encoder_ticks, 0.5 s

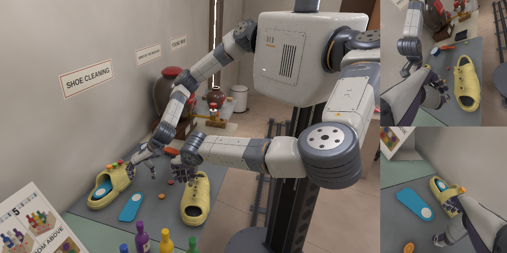R joints 37 40 -71 88 12 -67 91, 550 -255 872, -1 1 -100, 87 -49 -1, 76, tips 15 1 124, 21 92 125, 4 92 125, -13 93 121, -27 95 107. L joints 66 25 -97 90 93 -43 -43, 450 -29 971, 0 0 -100, 15 99 0, 8, tips 15 -35 125, 21 -59 126, 4 -58 125, -13 -59 122, -27 -61 109. Torso joints 894. Base. Camera 766 564 1522, -43 -78 -45, -88 48 -1
2468,2503,1240,3047,2185,1282,3083,76,15,1,124,21,92,125,4,92,125,-13,93,121,-27,95,107,2802,2334,941,3076,3102,1558,1562,8,15,-35,125,21,-59,126,4,-58,125,-13,-59,122,-27,-61,109,894,0,0,2048

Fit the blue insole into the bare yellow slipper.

2492,2356,1255,2839,2160,1274,3137,76,15,2,124,21,92,125,4,92,125,-13,93,121,-27,95,107,2802,2334,941,3076,3102,1559,1563,9,15,-35,124,21,-59,126,4,-59,126,-13,-59,122,-27,-61,109,894,0,0,2048
